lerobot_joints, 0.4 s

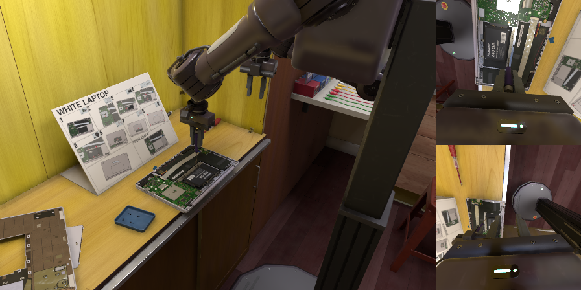R joints -21 5 -12 132 -1 -110 94, 322 -172 1047, 0 -1 -100, -99 -16 0, 32. L joints 46 1 -71 51 -69 -43 37, 456 -24 878, 0 0 -100, 100 5 0, 15. Torso joints 936. Base. Camera -99 800 1501, 42 -73 -54, -85 -52 5
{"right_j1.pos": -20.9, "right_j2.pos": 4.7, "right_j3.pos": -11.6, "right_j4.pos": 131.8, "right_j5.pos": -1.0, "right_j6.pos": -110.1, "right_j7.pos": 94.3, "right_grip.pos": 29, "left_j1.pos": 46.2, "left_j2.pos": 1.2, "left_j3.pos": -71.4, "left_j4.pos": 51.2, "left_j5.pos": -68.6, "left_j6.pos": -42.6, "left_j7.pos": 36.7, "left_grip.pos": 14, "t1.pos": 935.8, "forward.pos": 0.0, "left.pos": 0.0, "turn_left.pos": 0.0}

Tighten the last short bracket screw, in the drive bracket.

{"right_j1.pos": -20.9, "right_j2.pos": 4.8, "right_j3.pos": -11.6, "right_j4.pos": 131.8, "right_j5.pos": -1.0, "right_j6.pos": -110.1, "right_j7.pos": 94.3, "right_grip.pos": 29, "left_j1.pos": 40.2, "left_j2.pos": 0.8, "left_j3.pos": -59.9, "left_j4.pos": 51.6, "left_j5.pos": -67.3, "left_j6.pos": -52.5, "left_j7.pos": 68.7, "left_grip.pos": 0, "t1.pos": 935.9, "forward.pos": -0.1, "left.pos": 0.0, "turn_left.pos": 0.0}
